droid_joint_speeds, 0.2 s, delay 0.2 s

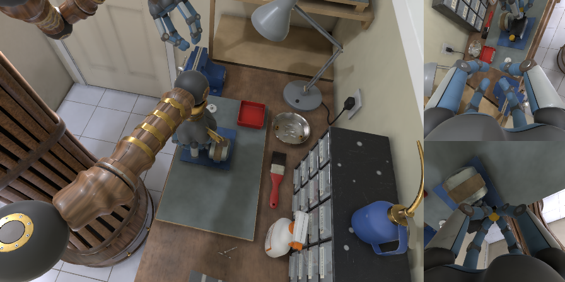R joints -17 78 -96 78 79 -81 -120, 476 340 135, 0 0 -100, -79 -61 0, 18, tips 0 -19 178, 18 0 178, 1 18 178, -19 1 178. L joints -24 -43 97 140 87 -89 58, 293 576 306, 71 -12 -69, -19 -98 -2, 39, tips 0 30 179, 29 0 179, 0 -29 179, -29 0 179. Torso joints 493. Camera 722 25 876, -24 43 -87, 83 55 4

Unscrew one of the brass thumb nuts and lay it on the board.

[0.02, 0.00, 0.02, 0.04, -0.02, 0.00, -0.01, 0.98, 0.000, 0.000, 0.000, 0.000, 0.000, 0.000, 0.000, 0.000, 0.000, 0.000, 0.000, 0.000, 0.00, 0.00, 0.00, 0.00, 0.00, 0.00, 0.00, 0.80, 0.000, 0.000, 0.000, 0.000, 0.000, 0.000, 0.000, 0.000, 0.000, 0.000, 0.000, 0.000, 0.001]
